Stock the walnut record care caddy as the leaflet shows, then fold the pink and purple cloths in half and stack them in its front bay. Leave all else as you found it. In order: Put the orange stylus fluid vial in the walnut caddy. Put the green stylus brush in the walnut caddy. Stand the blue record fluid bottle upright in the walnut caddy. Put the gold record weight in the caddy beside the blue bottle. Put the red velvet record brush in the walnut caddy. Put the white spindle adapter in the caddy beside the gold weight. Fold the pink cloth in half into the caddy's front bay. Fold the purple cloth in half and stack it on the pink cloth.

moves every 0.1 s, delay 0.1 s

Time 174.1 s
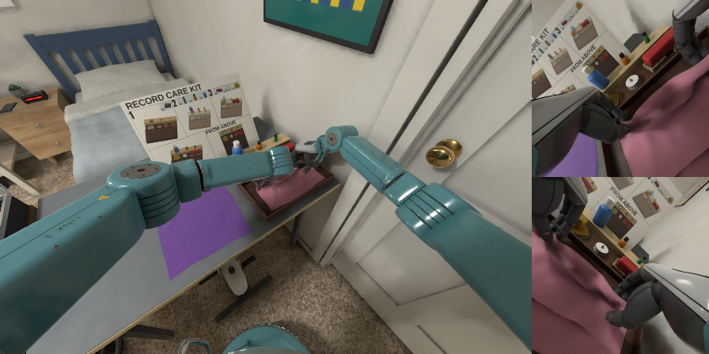C548 R534632379499600501442499581030t515524624i521569625m504569625e575575294 L496631358500600500558500418000t516458623i521445625m504447624e450566299 E500549

R500504499500500499500
R500501500
hold
R500501500
R500502500
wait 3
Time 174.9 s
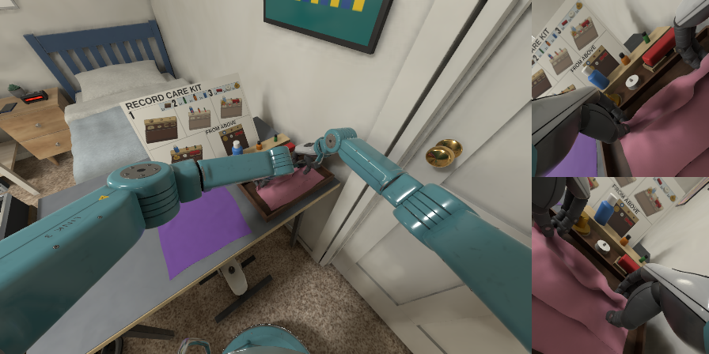C548 R534633379500600501442499581030t515524624i521569625m504569625e574576294 L496631358500600500558500418000t516458623i521445625m504447624e450566299 E500549

Rt500498500i500502500m500502500
Rt500497500
Rt500494501i500504500m500504500
R500502500t500494501
Rt500494501
Ri500501500
Rt500493500i500503500m500503500
Rt500493500
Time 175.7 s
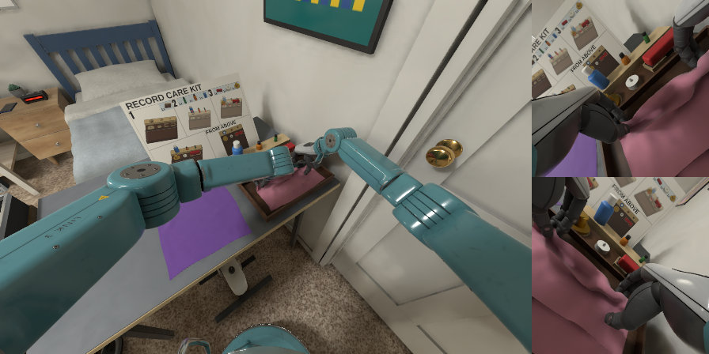C548 R534633379499600501442499581038t515520625i521573625m504573625e574576294 L496631358500600500558500418000t516458623i521445625m504447624e450566299 E500549

R500503500t500493500
hold
Rt500494500i500503500m500503500
hold
Rt501493500i500504500m500504500
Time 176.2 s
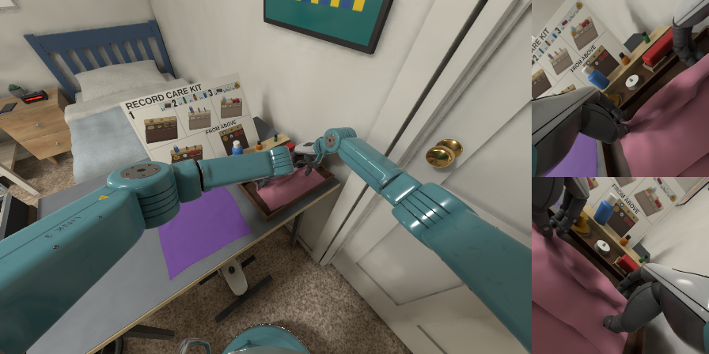C548 R534633379500600501442499581047t515514624i521577625m504577625e574575294 L496631358500600500558500418000t516458623i521445625m504447624e450566299 E500549

hold
R500502500t501493500i500504500m500504500
Rt500494500
hold
hold
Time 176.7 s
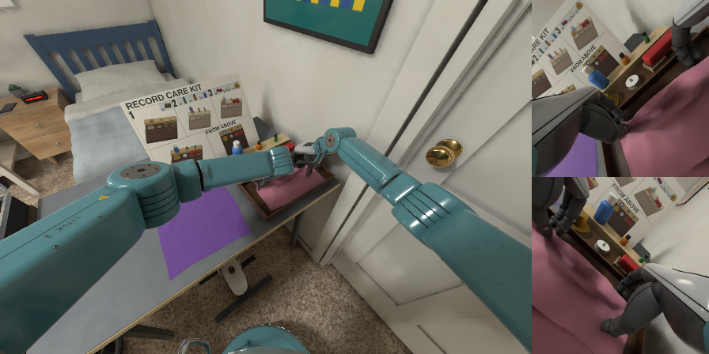C548 R534633379500600501442499581061t515507624i521583625m504583625e573575294 L496631358500600500558500418000t516458623i521445625m504447624e450566299 E500549

Rt500499500
Rt500501500
R500503499
Rt500502500
Rt500502500
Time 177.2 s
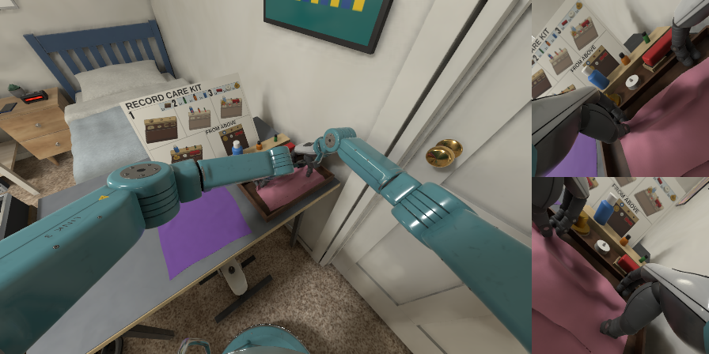C548 R534633379500600501442499581061t515506624i521583625m504583625e573575294 L496631358500600500558500418000t516458623i521445625m504447624e450566299 E500549

Rt500503500
Rt500503500
Rt500504500
Rt500504500 Lt501493497i500507497m500499500
Rt500505500 Lt500503500i500499499m500494501
Lt499511501i500492500m500490502
Rt500505500 Lt499513501i500491500m500491501
hold
Rt500505500
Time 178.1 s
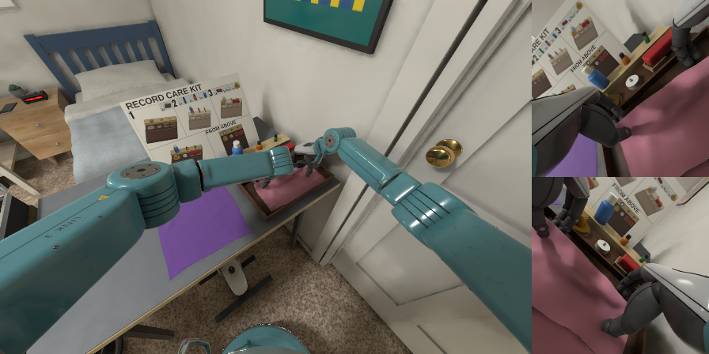C548 R534633379500600500442500581058t515509624i521583625m504583625e573575294 L496631358500600500558500418016t515468624i521437625m504437625e450566299 E500549

hold
hold
hold
hold
R499493502 L499490502
R497481504t500500501i500503500m500502500 L497479504t500504500i500496500m500496500
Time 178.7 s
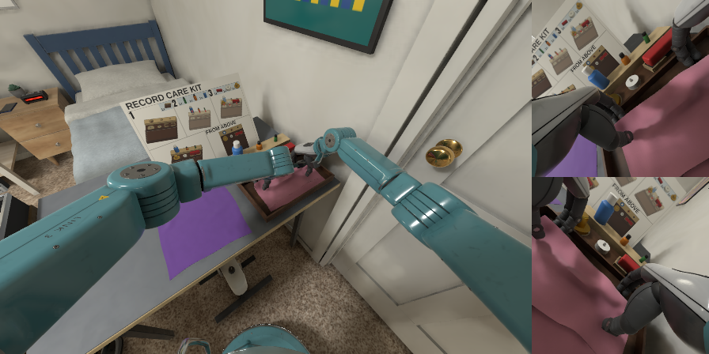C548 R534633379500600500442500581056t515511624i521583625m504583625e573575294 L496631358500600500558500418020t515471624i521435625m504436625e450566299 E500549

R497467504501501501500t500496500m500503500 L496468504t500509500i500491500m500490500
R496462501t500495500 L494465500500501500500t500514500i500486500m500485500
R489467494t500496500 L485472492t500517500i500484500m500483500
R477478486500501500500 L473483483t500514500i500487500m500487500e462493503
R464489477 L460493474500501501500e449497498
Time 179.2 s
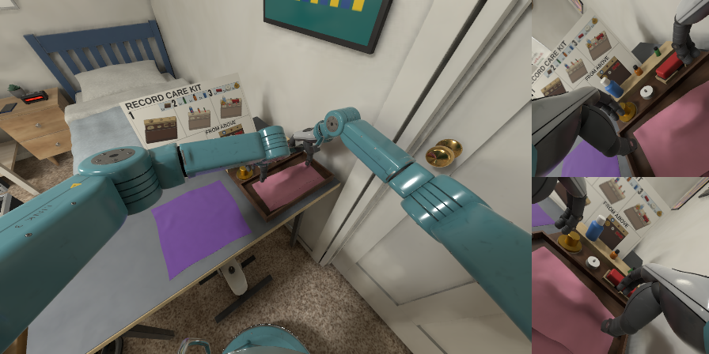C548 R530617379499600501443498582063t515508624i521586625m504586625e576572295 L491616357501600500557500418054t515487624i522419625m504418625e442560302 E500549

R455497471500502500500 L451499468e442501492
R449501468 L447502466499501500500e439502486
R448501468500501500500 L447503465499501500500e441500481
R448501468500501501500 L447503465499502501500e443498476
R448501467500502501500 L447502465e445497472
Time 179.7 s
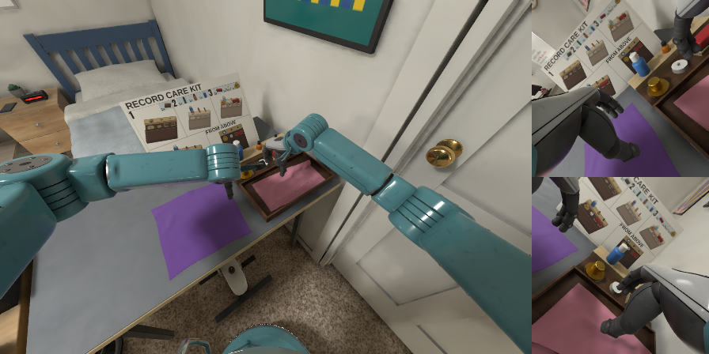C548 R502616361499600502445498584063t515507625i521586625m504586625e570578293 L462615338500600501554501416064t515493624i522414625m504414625e407560294 E500549

R448501467 L447502465499501500500e447495467
R448501467500501500500 L447503465499501500500e449493462
R449504468500501500500 L447505465e451491456
R451510469500501500500e467505495 L450509467500501501500e457491453
R461520476500501500500e476499498 L459520473
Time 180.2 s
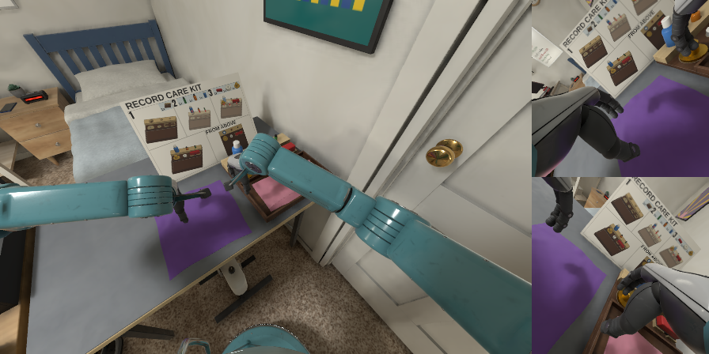C548 R475618344499600502448498585063t515507625i521586625m504586625e553582291 L435617320500600502552502415064t515493624i522414625m504414625e381556273 E500549

R473529483e486495502 L471530481499501500500
R486529492e494494503 L485530490
R495523497e499496502 L494524496
R499512500e501498501 L499513499
Re501499501 L500505500
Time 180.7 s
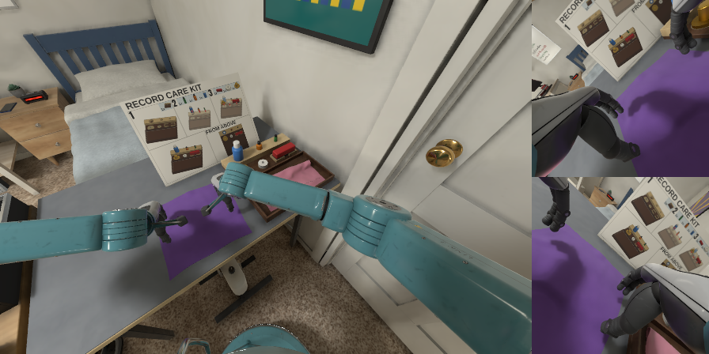C548 R468630340499600502448498585063t515507625i521586625m504586625e549580292 L427630315500600501552501414064t515493624i522414625m504414625e376558265 E500549

R500501500
hold
hold
R500502500 L500503500
R500508500 L500508500
R500512500 L499512500501500501500
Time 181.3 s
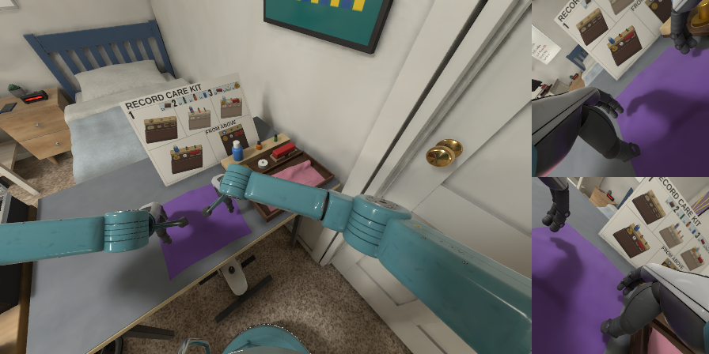C548 R468631340499600502448498585063t515507625i521586625m504586625e549580292 L427630315500600501552501414064t515493624i522414625m504414625e376558265 E500549

R500512500 L499512500
R500508500 L500509500500500500500
R500506500 L500507500
R500504500 L500505500
R500503500 L500503500
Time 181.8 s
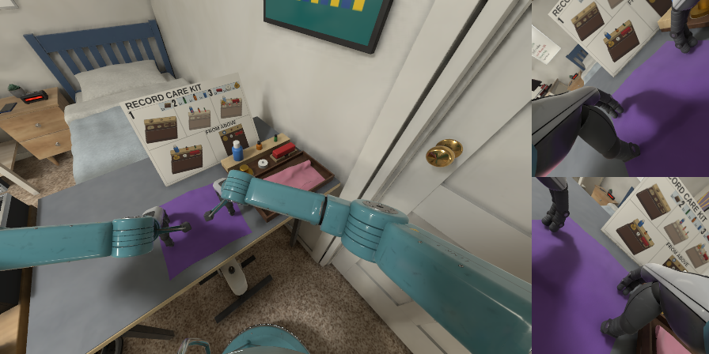C548 R468636340499600502448498585063t515507625i521586625m504586625e549582290 L426636315499600501552502414064t515493624i522414625m504414625e377561265 E500549

R500503500 L500503500
R500504500
Lt501499501
Lm500500501
R501504500500501500500
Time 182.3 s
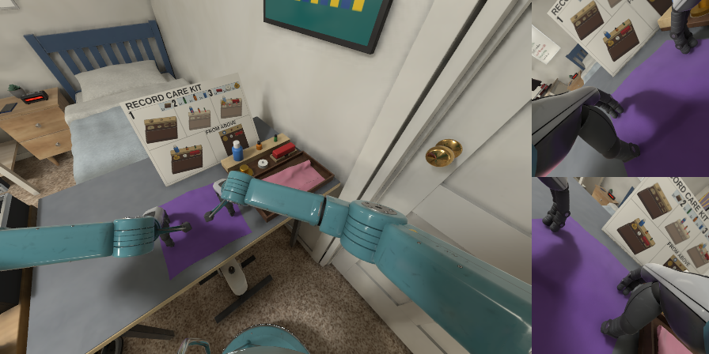C548 R467636340499600501448498585064t514507625i521586625m504586625e548582290 L426636315499600501552501414064t514493624i522414625m504414625e377561266 E500549

Rt502500499
Lt501499500
Rt501503500i500498500m500498500 Lt501498500i500502500m501502500
Rt501505500i500496500 Lm500501500
R500503501500500500500t501510501i500494500m500497500 Lt501494500i499505500m500503500
Rt501512500i500493500m500497500 Lt501490500i499506500m500504500
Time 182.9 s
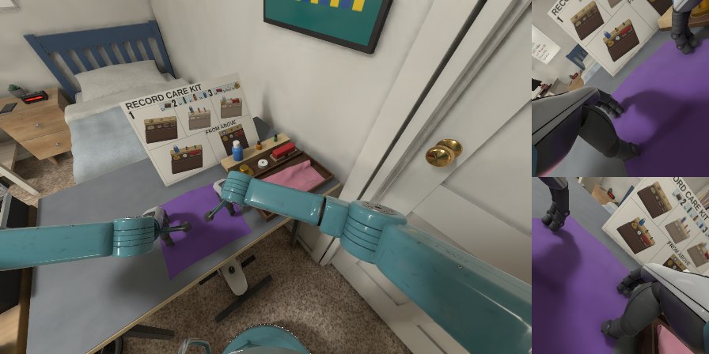C548 R468636340499600501448499586061t514508624i521583625m504584625e548582290 L426636315499600501552502414063t515493624i521416625m504414625e377561266 E500549

Rm500497500 L500502500t501490500i500506500
Rt502512500i500496500m500497500 L500503500t501489500m500505500
Rt502512500i500497500m500496500 Lt501490499i500504499m500506499
Ri500497500 Lt501490499m500506499
Rt501512499i500497500m500497500 Lt501490499i500503500m500505499
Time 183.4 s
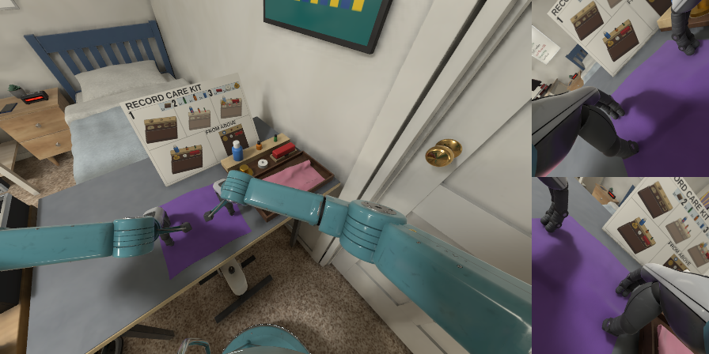C548 R467636340499600501448499585052t514511624i521576625m504581625e548582291 L426636315499600501552501414054t515489624i521423625m504418625e377561266 E500549

Rt501512499m500497500 L499502502t501490499i500503500m500504500
Rt501512499i500497500m500497500 Lt501490499i500503500m500504500
Rt501512499m500497500 Lt501490499i500504500m500504500
Ri500497500m500497500 L499502501i500504500m500504500
Rt501512499m500497500 L499503501t501492500i500504500m500504500
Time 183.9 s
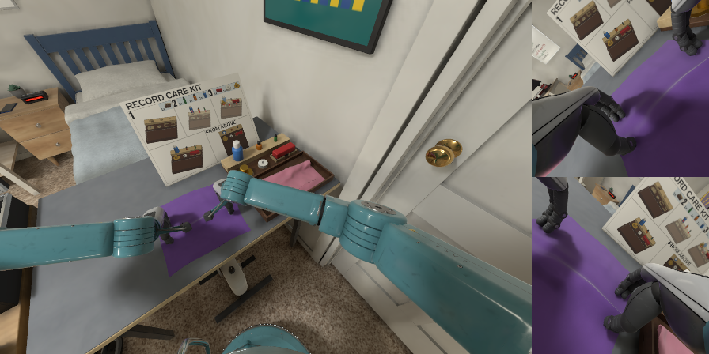C548 R467636340499600500448499585043t514516624i521572625m504576625e548582291 L427636315499600501552501414040t515481624i521428625m504425625e377561266 E500549

R501503501i500497499m500497499
Rt501511498i500497499m500497499 Lt501492500i500503500m500503500
Rt501509499i500497500m500497500 Lt501492499i500503500m500503500
Rt501508499i500498500 Lt501491499i500504500m500503500
R500501501500500500500t500497501i500501501m500500501 L500501501500500500500m500503500
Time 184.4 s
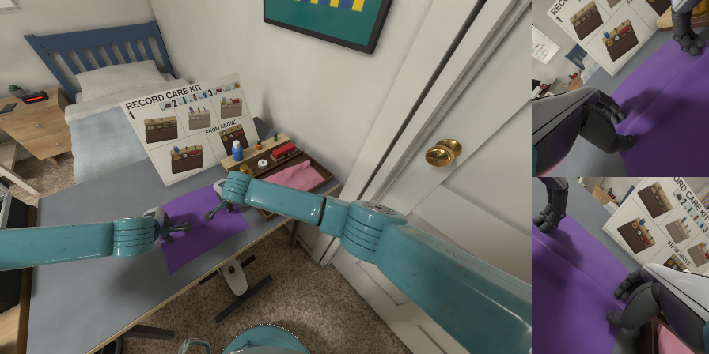C548 R468636340499600501448499586029t515525624i521567625m504571625e548582290 L427636315500600501552501414032t515478624i521433625m504430625e377561266 E500549

Ri500498501m500496501 Lt501491499i500503500m500503500
Lt501493499i500504499m500503500
R500501500m500495500 Lt500494499i500504499m500503500
Rt500504499i500498499m500499499 Lt500495499i500504499m500503500
Rt501509499i500495499m500498499 Lm500503500
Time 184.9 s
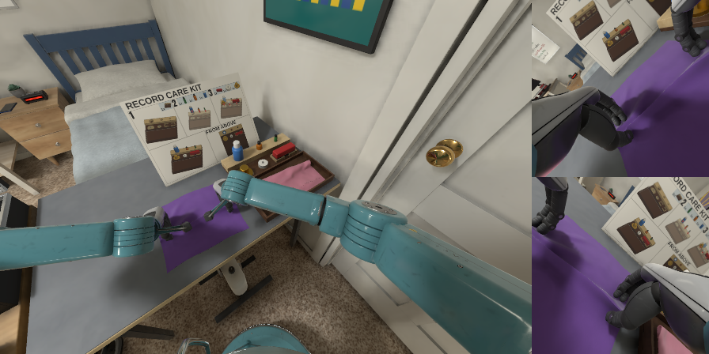C548 R468636340499600501448499585028t515523624i521565626m504567626e548582290 L427636315500600501552501414018t516468623i521437624m504435625e377561265 E500549

Rt501511498i500494498m500498499 Lt500497500i500503500
Lt500497500i500503500m500502500
Ri500498499 Lt500498500
Rt500499501i500503501m500501500 Lt500503500i500499500m500499500
Rt499493502i500508502m500503501 Lt499508502i500494501m500495501
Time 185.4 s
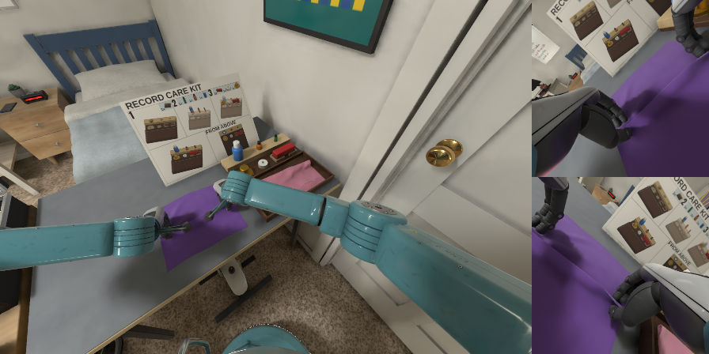C548 R468636339499600501448499586013t516534622i521559624m504565624e548582290 L427636315499600501552501414011t516465623i521439624m504437625e377561265 E500549

Rt499491502i500510502m500504501 Lt499510502i500491501m500493501
Rt499491502m500504501 Lt499508501i500492501
Rt499492501 Lt500507501i500494501m500495501
Rt500493501 L499501500t500507500i500496500m500496500
Rt500493501 Lm500496500
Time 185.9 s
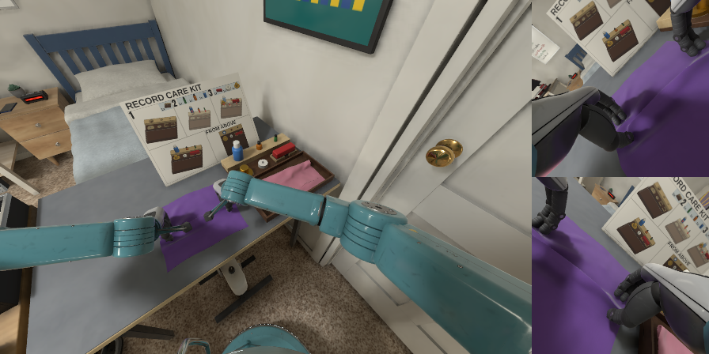C548 R468636340499600501448499586027t515527624i521569626m504569625e548582290 L427636315500600501551501414027t515473624i521432625m504432625e377561266 E500549

Lt500505500
R500503499t500494500 L500502500i500497501m500497501
Rt500494500 Lt500497500i500501500m500501500
Lt500492499i500504499m500502500
R501503500 L500503500t501490499i500505499m500503500
hold
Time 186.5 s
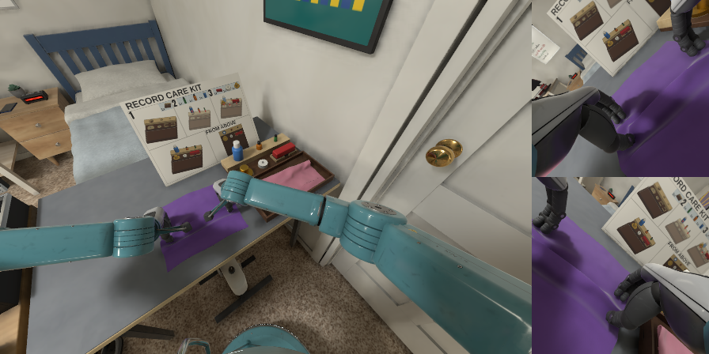C548 R467636340499600501448499586031t515524624i521570626m504570626e548582290 L427636315500600501552501414031t515476624i521430625m504430625e377561265 E500549

Lm500503500
Lt500499500
Ri500500499m499500500 Lt499502500
Rt500496501i500498500m499499500
Rt500499501i500498500m500499500 L500503499t499500500i500501500m500503500
R501504499t500504499i500496499m500498499 Lt500498500
Rt501509498i500493498m501496499 Lt500496500i500502500m500503500
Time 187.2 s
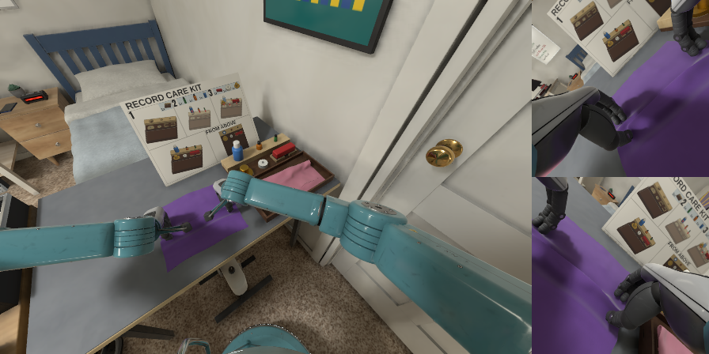C548 R467636340499600501448499585030t515524624i521568626m504569625e548582290 L427636315499600502552502414021t515469623i521435624m504431625e377561266 E500549

Rt501510498i500493498 Li500502500
R500503501 Lt500495499i500503500m500505500
L500504499i500503499m500506499
Rt501508499m500498500 Lt500496499i500503499
Ri500499501
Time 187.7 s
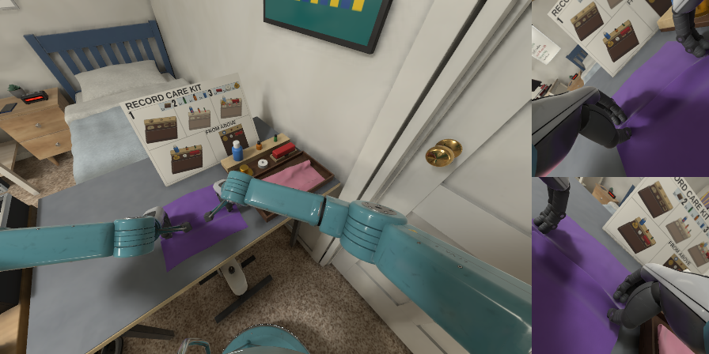C548 R468636339499600500448499585019t515528623i521560623m505565624e548582290 L426636315499600502551502414014t516464623i521438624m504432625e377561266 E500549

Ri500498500 Li500502500
Rt501508498i500497500m500498500 Lt500498499
Rt501508498m500497499 Lm500505499
Ri500498500 Li500501500
Rt500506499
Ri500499500 Li500501500
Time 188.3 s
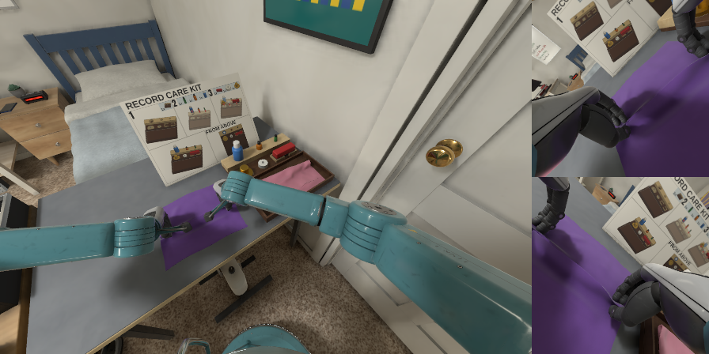C548 R468637339499600501448499585011t516534623i521557624m505562624e548582290 L427636315499600502551502414008t516461622i521440624m504435624e377561265 E500549

Ri500499500m500498500 Lt500499500
hold
Rt501504499i500498499 Li500502500m500501501
Rt501505499i500498500m500499500 Lt500499500i500503500
hold
Rm500499500 Lt500498500i500503499m500502500
Rt500504499i500498499m500498500 Li500503499
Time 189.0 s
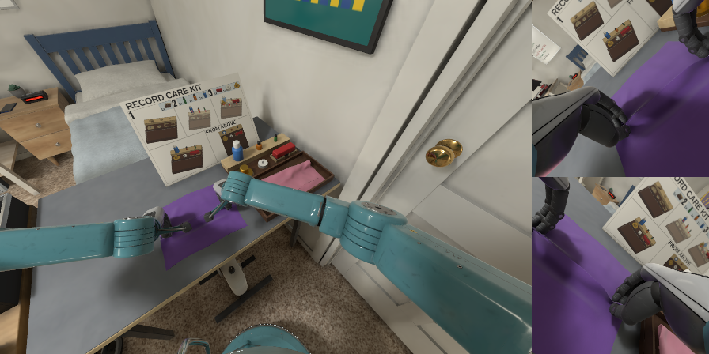C548 R468637339499600501448499585004t516538622i521555624m505559624e548582290 L427636315499600502552502414005t516460622i521440624m504439624e377561265 E500549

Rt501508498i499496499m500497500 Lt501494498i500506498m500503499
Rt501509497i499495498m500497499e500498502 Lt501493497i500506498m501504499
Rm500497499
Rt501508497i500494498m500497499e501494504 L501502499t500494498
R500501501
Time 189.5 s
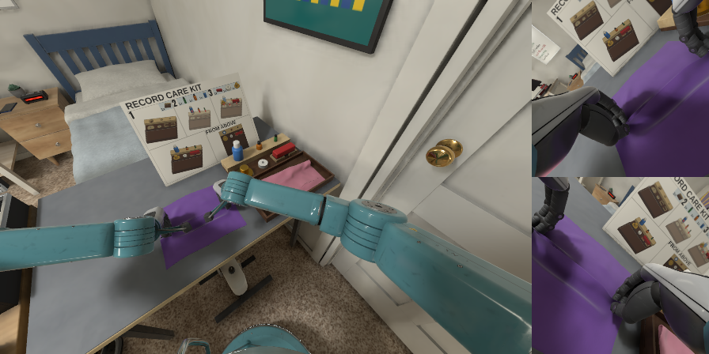C548 R467637339499600501448499586000t516540622i520554624m505556623e548581291 L427636315499600501552502414001t516458621i521442624m505442623e377561266 E500549

R500500501e501494505 L501501499499500500500i499506499
R500499500e501493505 L501500499t500494498m500501500
Rt501508497e501493505 Lm500502500
R500498500 L500500499t501493498i500507498
L500499500
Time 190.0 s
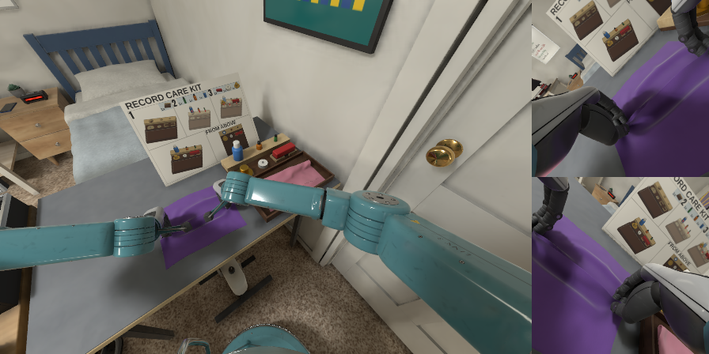C548 R468636339499600501448499586000t516541622i521554624m505554623e549578293 L427636315499600501552501414000t516457621i521443624m505443624e377561266 E500549

R500498500m500499500 L500498500i500507497m500502499
R500497500 L500497500t501493497i500508497m500503499
R500494500 L500494500
R499490500i499493498 L500491501
R499487500 L501487501
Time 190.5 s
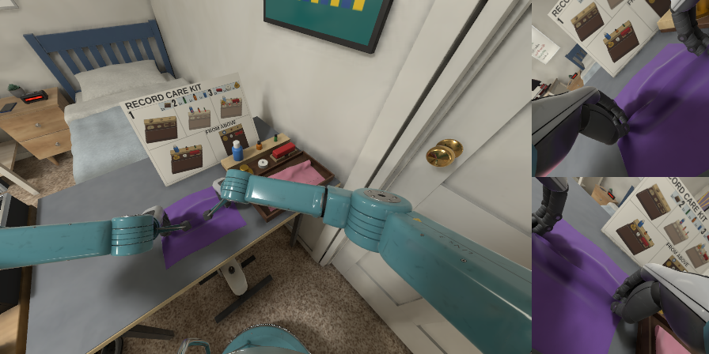C548 R468634339499600501448499586000t516541622i521554624m505554623e549577293 L427634315499600501552501414000t516457622i521443624m505445623e377561265 E500549

R499484500t501508498e502489506 L501484500
R499482500t501509497m500499500e502483509 L501482500
R499481500i500493497e502483509 L500482501
R499483500t501509497i500492497m500498500e501488506 L501484501
R500486500e501492504 L501486501
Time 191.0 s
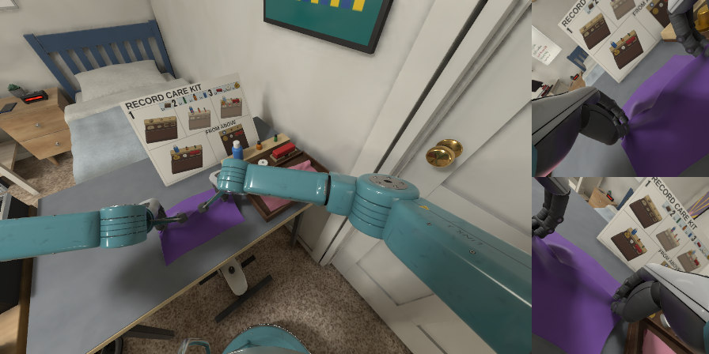C548 R467624339499600501448499586000t515541622i521554624m505554623e550570297 L427624315499600501552501414000t516457621i522443624m505445623e376557265 E500549

R499490500 L501490500
Rt501510497m500498499 L500496500
R500499500
Ri499491497
hold
Rm500497499
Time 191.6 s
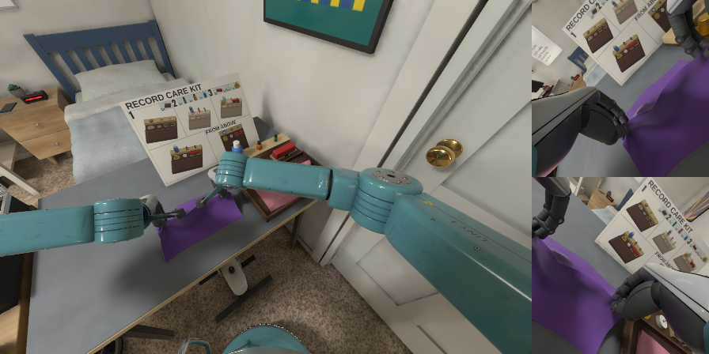C548 R467622339499600501448499586000t516542623i521554625m505553624e550569298 L428622315499600501552501414000t516457621i522443624m505445623e376556265 E500549

Rt501510496
Rt501511496i500490496
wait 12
R499500500e498511495
Re496520490
R500500500e495523487
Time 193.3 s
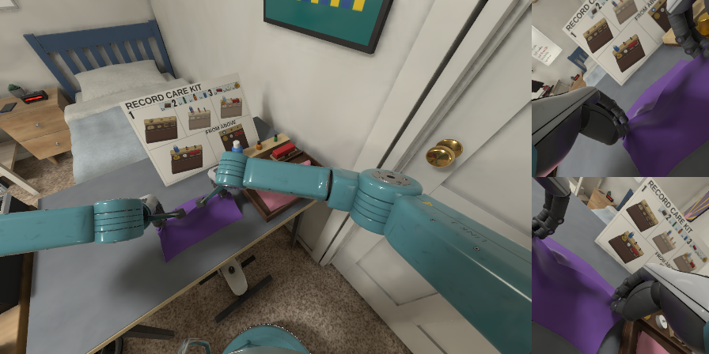C548 R467621339499600501448499585000t516541623i522554625m505553624e550570297 L428622315499600500552501414000t516457621i522443624m505445623e375556265 E500549

Re494522486
Re494518488
hold
hold
hold
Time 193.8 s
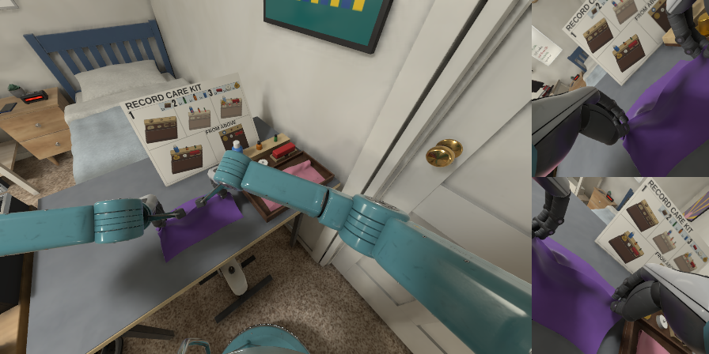C548 R467622339499600501448499585000t516541623i522554625m505553624e548580292 L427622315499600500552501414000t516457621i522443624m505445623e376556265 E500549

hold
R500489500501500500500e502493505 L500488500
R501477500e505483511 L500475500
R501464500e507469518 L500463500500499500500
R501457500e508460521 L501456500
R508455500499499500500e511465517 L508455501499499500500
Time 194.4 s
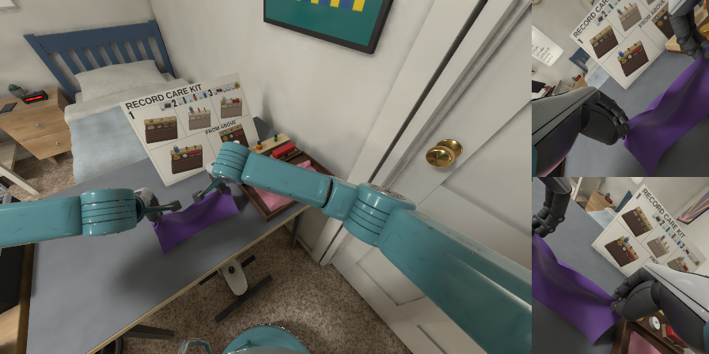C548 R467613339499600502448498585000t516541623i522554625m505552624e550573296 L427613315499600501552501415000t516457621i522443624m505445623e374552265 E500549

R517461501e517477511 L518460501
R532475503500499500500 L534475502500499500500
R545489504500499499500 L547490504500499500500e536503547
R553498505499499499500 L555499504499499500500e546497552
R554502505499499500500e548509491 L556501504500499500500e552487550
